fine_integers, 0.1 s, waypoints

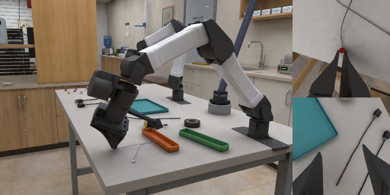R 320 -357 121, 56 38 -73, 83 -28 49, 75. L 548 245 16, 32 -44 -84, 32 88 -34, 9. Camera 702 933 307, -34 -92 -21, -94 34 1
31987,-35654,12146,21885,18346,11117,7500,54815,24526,1583,3603,26657,-5687,923

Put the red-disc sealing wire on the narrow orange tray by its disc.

31987,-35652,12145,21885,18347,11117,7500,54750,24591,1611,3633,26794,-5634,615
